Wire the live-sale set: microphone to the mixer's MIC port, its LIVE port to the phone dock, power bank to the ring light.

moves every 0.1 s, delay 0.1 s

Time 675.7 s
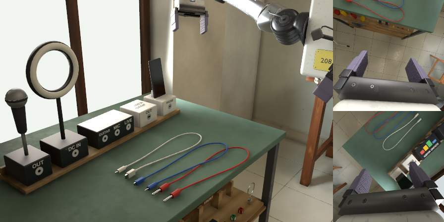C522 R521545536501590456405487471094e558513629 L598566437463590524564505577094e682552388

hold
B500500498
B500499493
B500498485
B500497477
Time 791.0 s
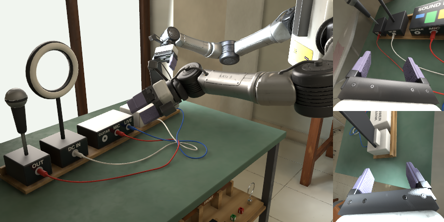C522 R497596603482565426414526544080e580590660 L480589459414550491532566568080e579553409

hold
hold
hold
hold
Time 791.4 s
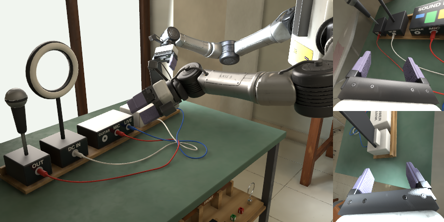C522 R497596603482565426414526544080e580590660 L480589459414550491532566568080e579553409

hold
hold
hold
hold
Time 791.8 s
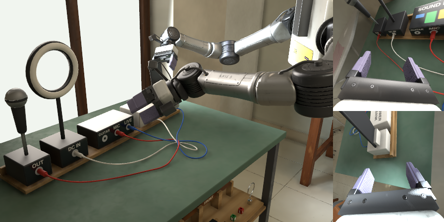C522 R497596603482565426414526544080e580590660 L480589459414550491532566568080e579553409

done
